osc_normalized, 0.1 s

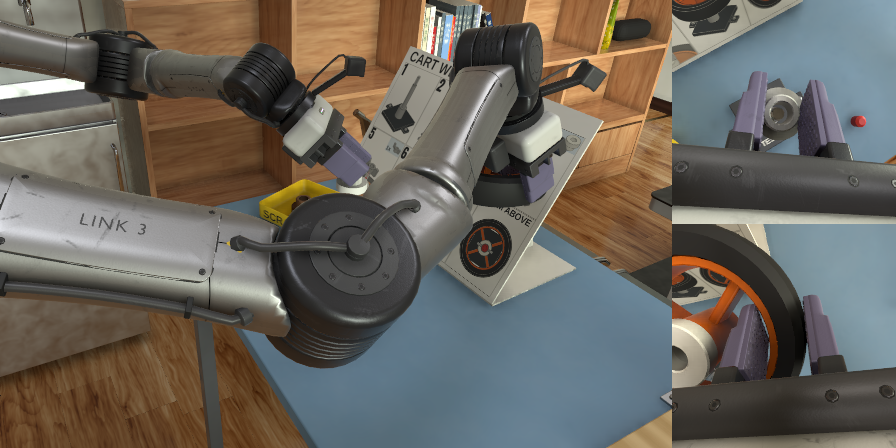R 726 -246 233, 47 0 -88, -1 -100 0, 31. L 601 -55 193, 61 -46 -64, -60 -80 0, 27. Base. Camera 187 -688 556, 45 73 -52, 86 -50 4

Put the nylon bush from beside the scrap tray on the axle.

[0.000, 0.000, 0.000, 0.000, 0.000, 0.000, 1.00, 0.001, -0.002, -0.041, 0.000, 0.000, 0.000, 1.00, 0.000, 0.000, 0.000]
